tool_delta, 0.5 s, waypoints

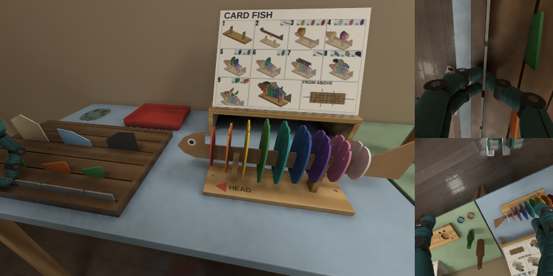R 276 -201 -15, 0 100 0, -85 0 53, 126, tips 0 -75 146, 12 74 147, -12 74 147. L -434 261 260, -1 100 -5, 17 5 98, 2, tips 0 10 145, 12 -9 147, -12 -8 146. Base. Head 32 32. Camera 283, 0 53 85, 100 0 0

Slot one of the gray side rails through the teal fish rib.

R500500500 L500499484500500500498t500485493i500511495m500511496 B500500500 E499500
